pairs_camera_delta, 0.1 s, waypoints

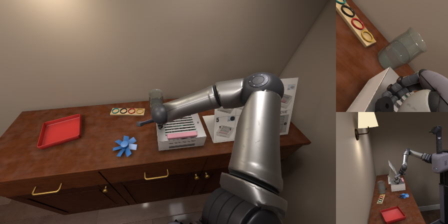R -38 63 678, 0 70 71, -2 -71 70, 19, tips 13 23 105, 20 54 105, 6 55 105, -9 35 47. Base. Head -33 46. Camera 1486, 0 -70 -72

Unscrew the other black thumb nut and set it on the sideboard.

position x=+0 y=+0 z=-1 rotation rx=+0.4 ry=-20.3 rz=-20.4 grip=-14 thumb thumb_x=+1 thumb_y=+16 thumb_z=-6 index index_x=-1 index_y=-9 index_z=-2 middle middle_x=+0 middle_y=-8 middle_z=-3 ring ring_x=+0 ring_y=+1 ring_z=-1 | base forward=+0 left=+0 turn_left=+0.0 | head pan=+0.6 tilt=-0.2
